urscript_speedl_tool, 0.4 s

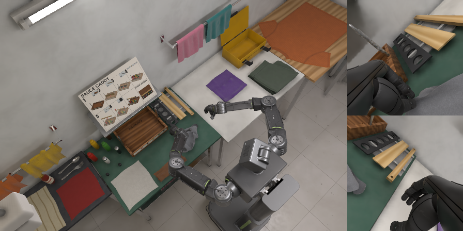R 88 1673 909, -3 100 -7, -64 4 77, 40, tips 13 13 104, 17 66 105, 3 66 106, -10 66 102, -23 68 92. L -163 1737 805, -5 100 6, 61 8 -79, 0, tips 13 -25 104, 18 -36 103, 3 -36 104, -11 -38 103, -23 -40 92. Base. Camera 1821, -9 87 48, 99 10 0

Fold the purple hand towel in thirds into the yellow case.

speedl(in_tool([-0.017, -0.016, -0.033, -0.11, 0.35, -0.02]), a=5) # right
rq_move(127) # right
set_thumb([0.000, 0.000, 0.000]) # right
set_index([0.000, 0.000, 0.000]) # right
set_middle([0.000, 0.000, 0.000]) # right
set_ring([0.000, 0.000, 0.000]) # right
set_little([0.000, 0.000, 0.000]) # right
speedl(in_tool([0.016, 0.019, -0.122, 0.11, -0.01, -0.03]), a=5) # left
rq_move(255) # left
set_thumb([0.000, 0.000, 0.000]) # left
set_index([0.000, 0.000, 0.000]) # left
set_middle([0.000, 0.000, 0.000]) # left
set_ring([0.000, 0.000, 0.000]) # left
set_little([0.000, 0.000, 0.000]) # left
set_base([0.000, 0.000, 0.000])
